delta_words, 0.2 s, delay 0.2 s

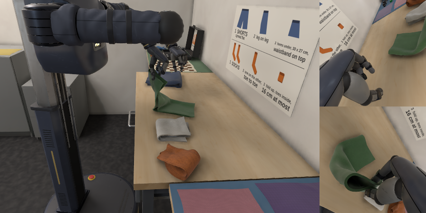R -4 310 910, -17 95 -28, 97 21 9, 0, tips 15 36 125, 17 51 126, 7 45 63, -10 43 56, -22 41 51. L 121 345 1173, 14 97 -22, -53 26 81, 22, tips 15 -21 124, 15 -73 125, 6 -43 74, -10 -40 66, -21 -39 60. Base. Camera 624, 2 45 89, 100 -4 0

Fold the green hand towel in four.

R right 2 up 1 near 13 cw 2t505532486i507469483m500500500r500500500l501499501 L right 12 near 19 cw 2 close 1t500500500i500500500m500500500r500500500l501500499 B500500530
